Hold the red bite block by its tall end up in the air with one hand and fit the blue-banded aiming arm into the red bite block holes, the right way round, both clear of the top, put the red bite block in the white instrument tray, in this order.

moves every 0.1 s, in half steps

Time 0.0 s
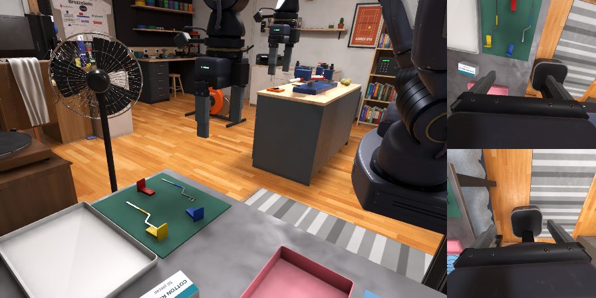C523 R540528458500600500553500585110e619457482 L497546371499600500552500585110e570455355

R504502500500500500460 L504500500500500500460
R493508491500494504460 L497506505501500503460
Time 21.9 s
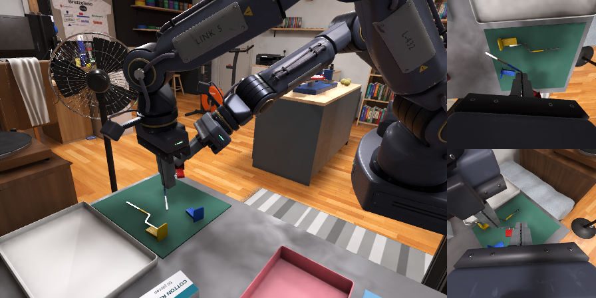C523 R472571383426564480473500596001e581499433 L472576365506599511430496571002e539478354

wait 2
L511502504502502497500
L516502505
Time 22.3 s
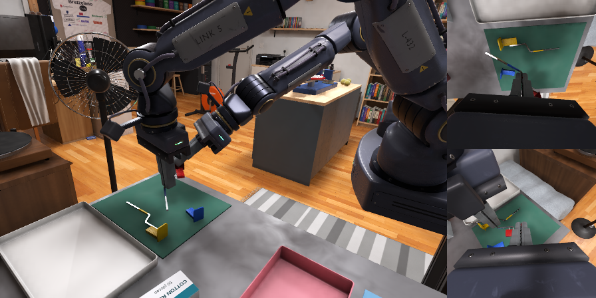C523 R472571383426564479473500596001e581499433 L472576365507599512430496571002e539478354

L517502506501502494500
L519502507501504494500
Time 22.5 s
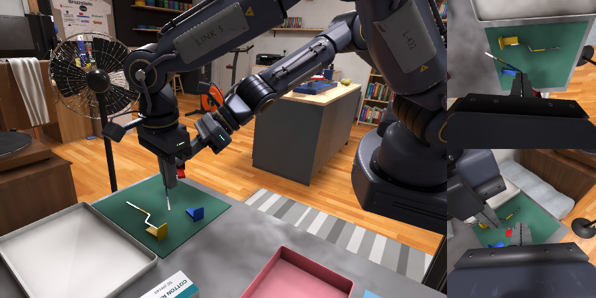C523 R472571383426564479473500596001e581499434 L473576365508599512430497571002e540478353

L521504508
L521502508501504494500
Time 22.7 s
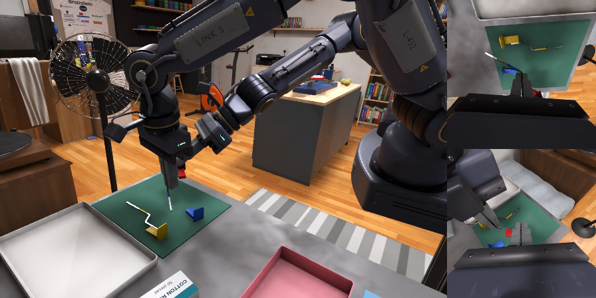C523 R472571383426564479473500596001e581499434 L474576366508599512430497571002e540477353

hold
hold
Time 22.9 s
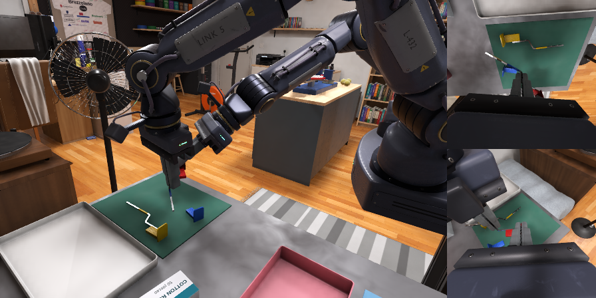C523 R472571383426564479473500596001e581499434 L474576366509599512430498571002e540477353

L506500506500504500500
L500498504500502504500
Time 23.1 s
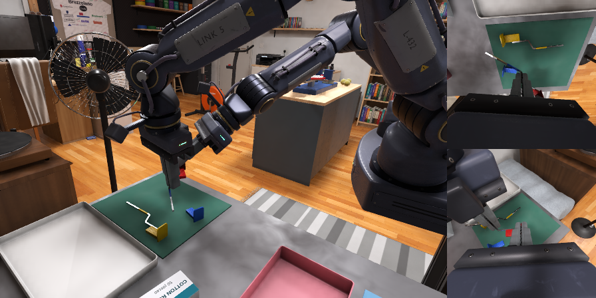C523 R472571383426564479473500596001e581499434 L474576366508599512430497572002e540477353

L496498502500500504500
L496498500498500503500
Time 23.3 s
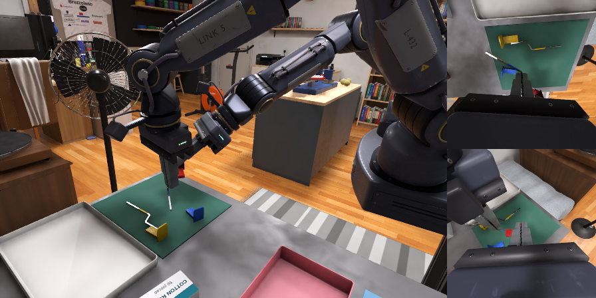C523 R472571383426564479473500596001e581499434 L473576366507599512430496571002e540477353

hold
hold
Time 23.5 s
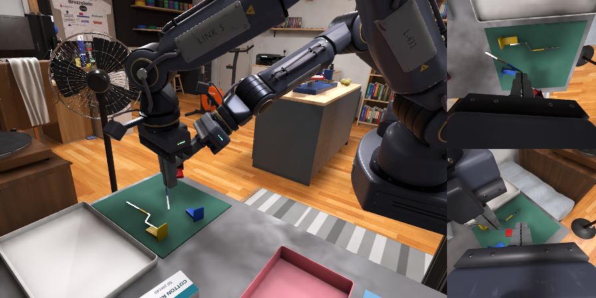C523 R471571382425563480474500596001e581499433 L472576366506599511430496572002e540477354

R511500502499500502500
hold
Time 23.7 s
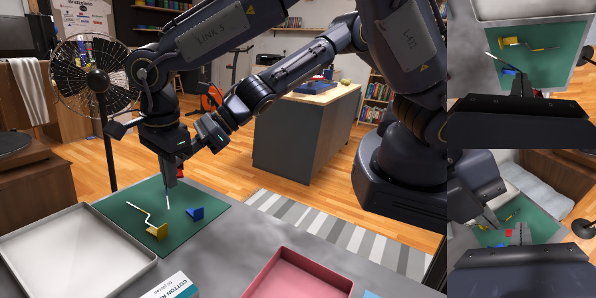C523 R471571383425563479474500596001e581499433 L472576366506599511430496572002e540477354

hold
R509498501502500501517
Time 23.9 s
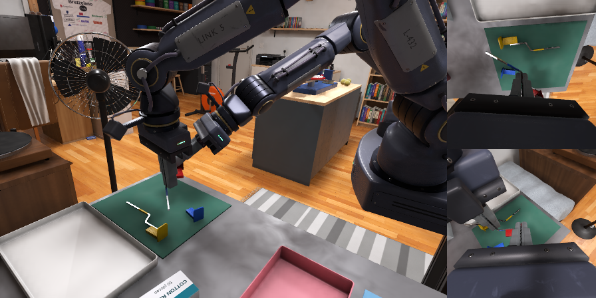C523 R471571383425563479474500596001e581499433 L472576366506599511430496572002e540477354

hold
hold
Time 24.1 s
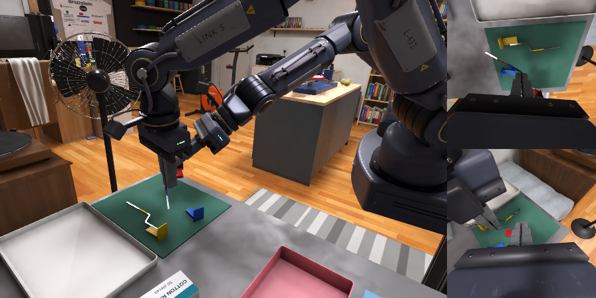C523 R471571383425563480474500597009e581499433 L472575365506599511430496572002e540477354

L502500504
R512498500
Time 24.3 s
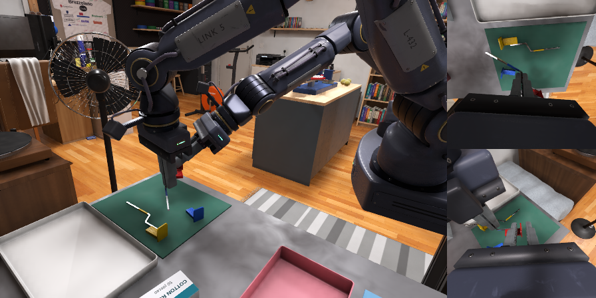C523 R471571383425563480474500597018e581499433 L472575365506599511430496572002e540477354

R520492502
R527486505
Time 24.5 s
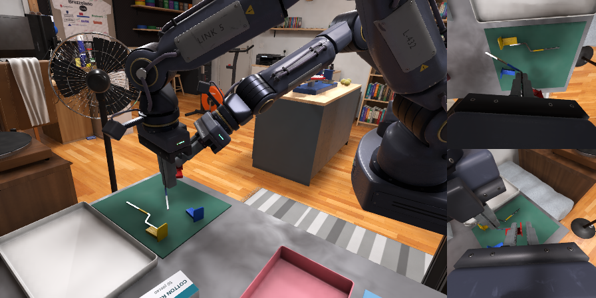C523 R472570383425563480474500597018e581498433 L472576366506599511430496572002e540477354

R523490504
hold
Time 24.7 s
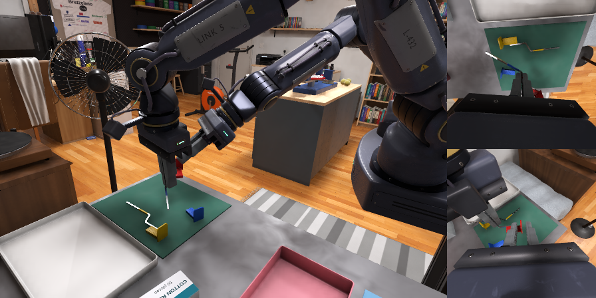C523 R474569384425563480474500597018e583495433 L472575366506599511430496572002e540477354

hold
hold
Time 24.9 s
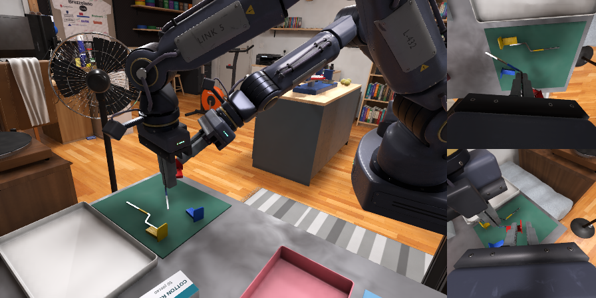C523 R474569384425563480474500597018e583495433 L472576366506599511430496572002e540477354

hold
R528486515
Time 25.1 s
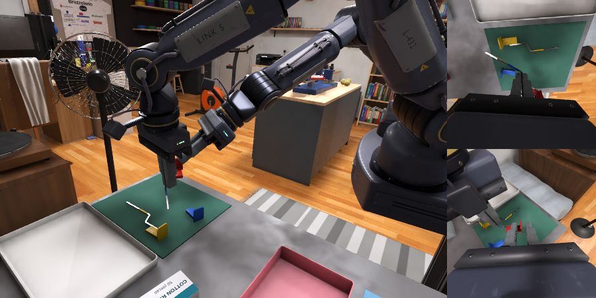C523 R474569384425563480474500597018e583495433 L472576366506599511430496572002e540477354

R547474531 L503500499500498500500
R547474535 L493500491500490500500
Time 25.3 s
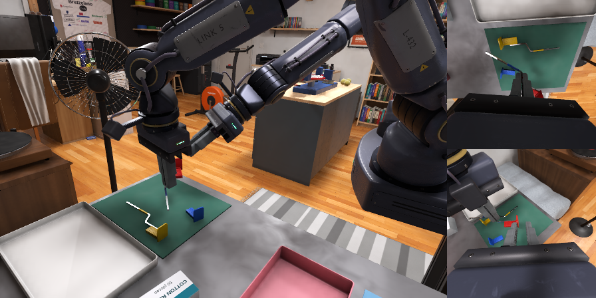C523 R479565388425563480474500597018e587488433 L472575365506599511429496570002e540477354

R537484532 L480502479500480500500
R524492522 L470506468502472501500
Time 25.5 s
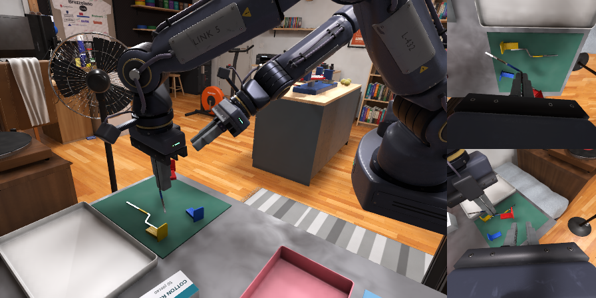C523 R482563391425563480474500597018e589484433 L469576362505599512423496564002e539478353

R516496512 L465508460502466501500
R510500506 L464506459500464500500
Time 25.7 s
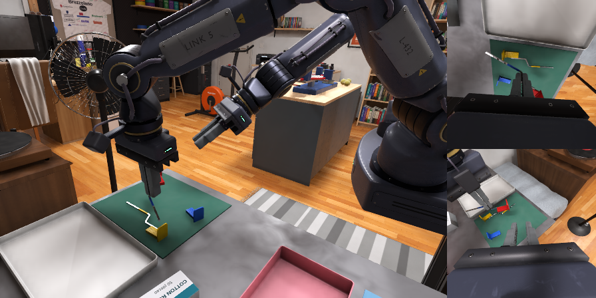C523 R483563392425563480474500597018e591482434 L464577357503599513415496553002e537481352

L463504461500464500500
L463506461500466500500
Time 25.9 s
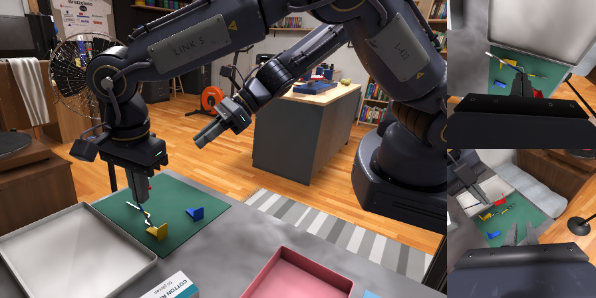C523 R483563392425563480474500597018e591482434 L460577353502599514409496541002e535484352

L465506460501466498500
L465506460501464498500
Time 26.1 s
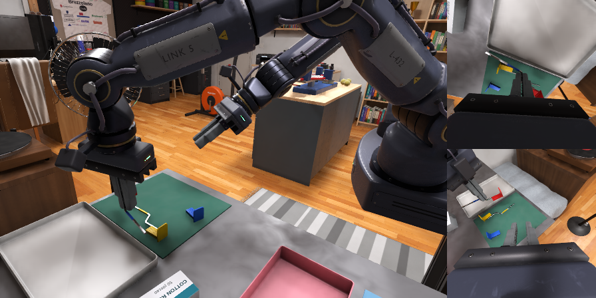C523 R483563392425563480474500597018e591482434 L455578348501599515404497529002e532489351

L465506460500464500500
L468510464500464500500
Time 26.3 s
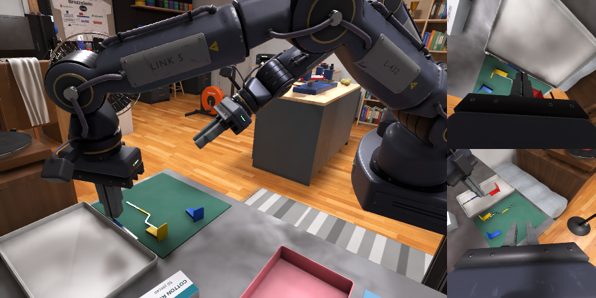C523 R483563392425563480474500597018e591482434 L451578343499599515401497515002e529494351

L475514468500466500500
L482522475500466500500
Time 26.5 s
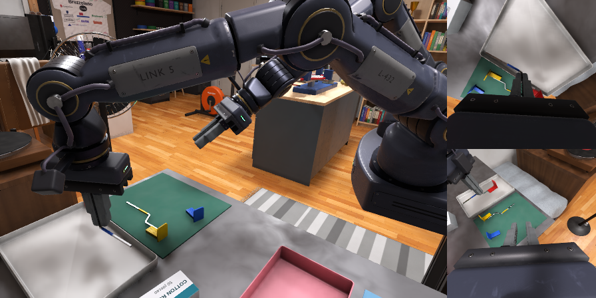C523 R483563392425563480474500597018e591482434 L447580339498599515400498502002e527499350

L491534483500464500500
L500544493500466500500
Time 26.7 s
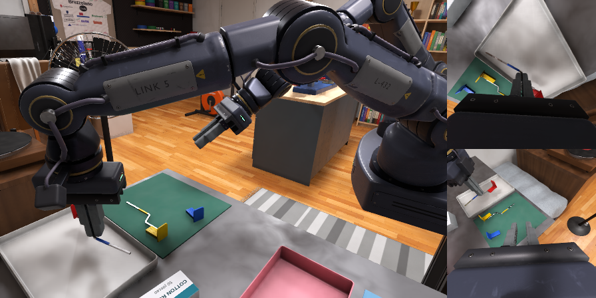C523 R483563392425563480474500597018e591482434 L445585338497599515401498488002e525503350

L504548498502468501500
L508540502502476501500
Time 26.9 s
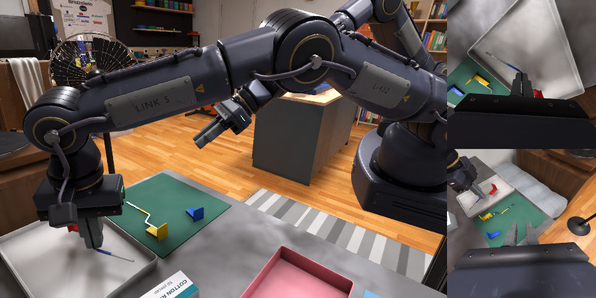C523 R483563392425563480474500597018e591482434 L445590337495599515403498477002e525506349

L510524503500484500500
L510514506500490500500
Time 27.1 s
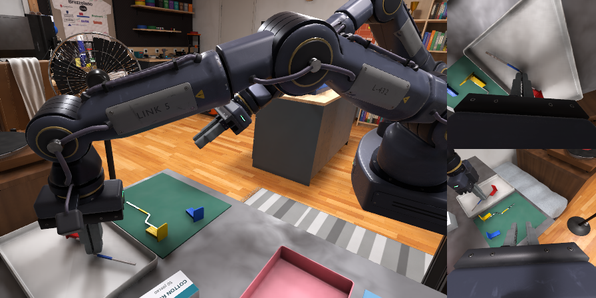C523 R483563392425563480474500597018e591482434 L444592337494599515404498472002e524507349

L512512507500494500500
hold
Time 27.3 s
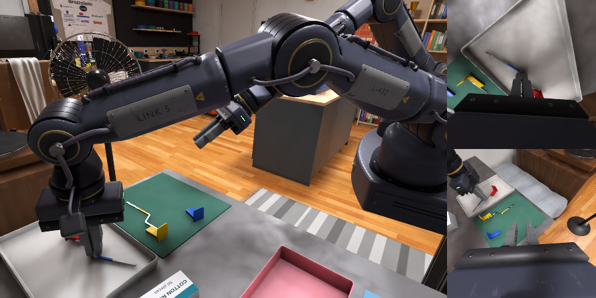C523 R483563392425563480474500597018e591482434 L444593337494599515405498470002e524508349

hold
hold
L513502506500500500512
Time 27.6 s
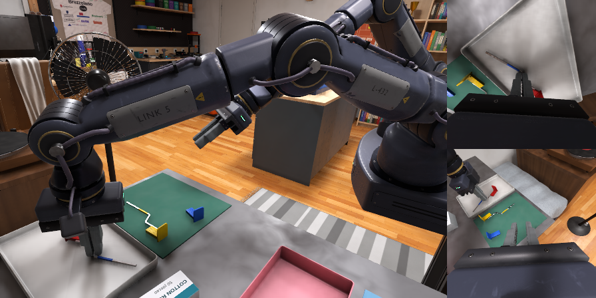C523 R483563392425563480474500597018e591482434 L444593337493599515405498470002e524508349

L515502507
hold
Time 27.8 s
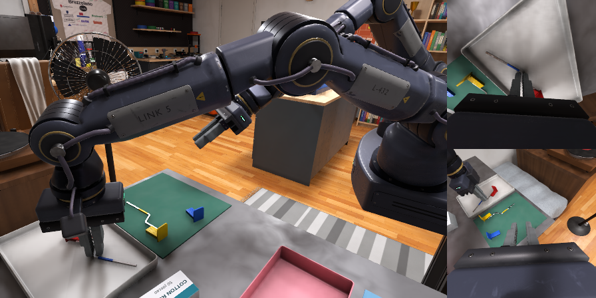C523 R483563392425563480474500597018e591482434 L445593337493599515405498470012e524507349

hold
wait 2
L513492506
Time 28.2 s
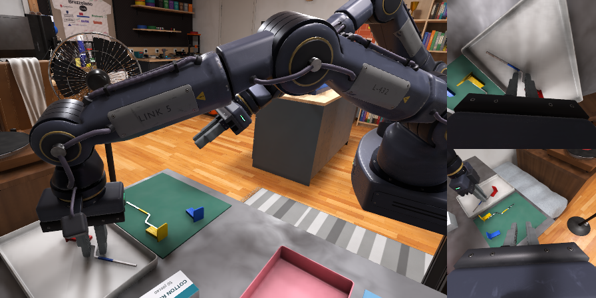C523 R483563392425563480474500597018e591482434 L445593337493599515405498470014e524507349

L512472503
L515442502
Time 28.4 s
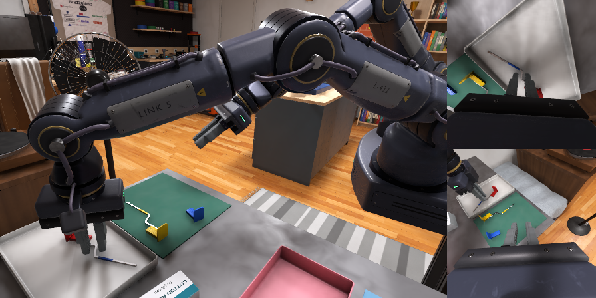C523 R483563392425563480474500597018e591482434 L444590336493599515405498470014e525506349

L521416503
L527408505
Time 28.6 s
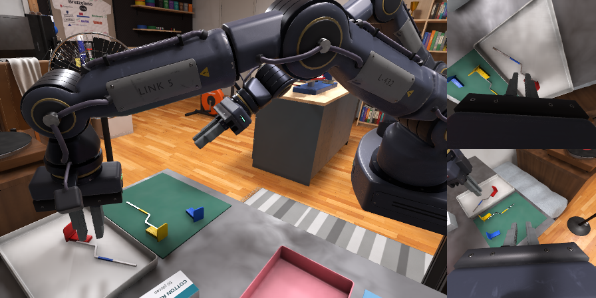C523 R483563392425563480474500597018e591482434 L445580336493599515405497470014e527500349

L531420507
L526442507
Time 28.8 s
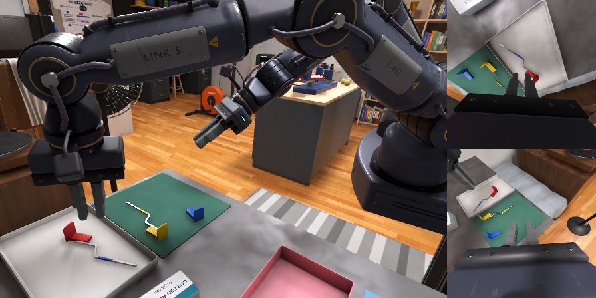C523 R483563392425563480474500597018e591482434 L447571336493599515405498470014e530494350

L519462507
L513478506
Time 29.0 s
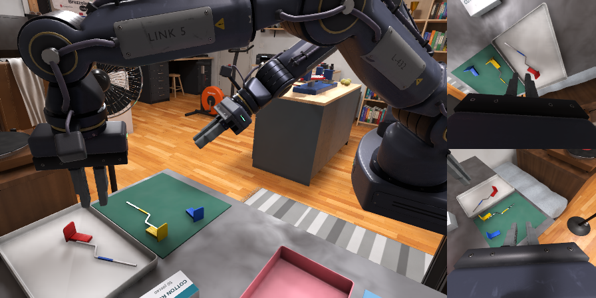C523 R483563392425563480474500597018e591482434 L449567337493599515405498470014e531491350

hold
hold
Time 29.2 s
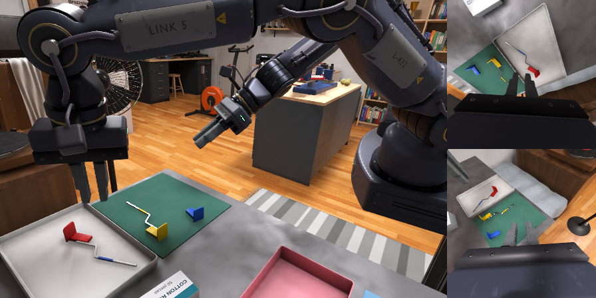C523 R483563392425563480474500597018e591482434 L449565337493599515405498470014e532490350

hold
hold
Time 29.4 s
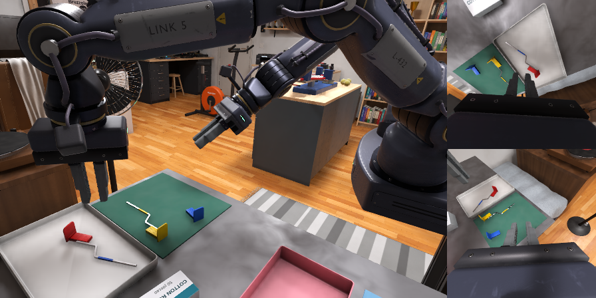C523 R483563392425563480474500597018e591482434 L449565337494599515405498470014e531491350

hold
hold
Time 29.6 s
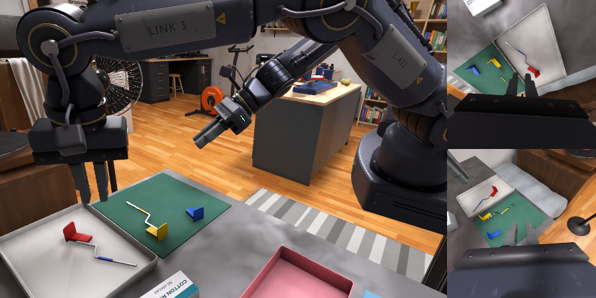C523 R483563392425563480474500597018e591482434 L449565337494599515405498470014e531491350

hold
hold
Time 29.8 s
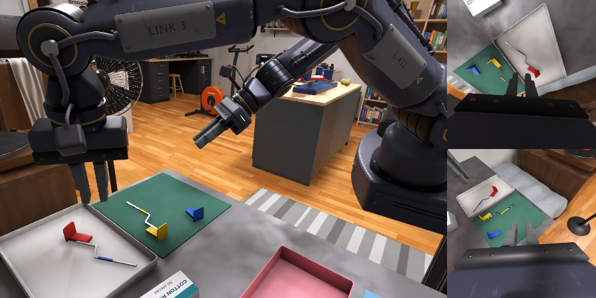C523 R483563392425563480474500597018e591482434 L449566337494599515405498470014e531491350

hold
hold
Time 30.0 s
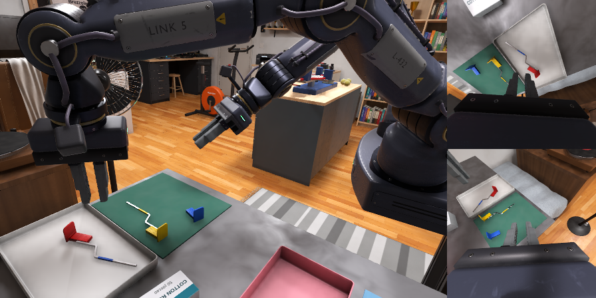C523 R483563392425563480474500597018e591482434 L449566337494599515405498470014e531491350

done
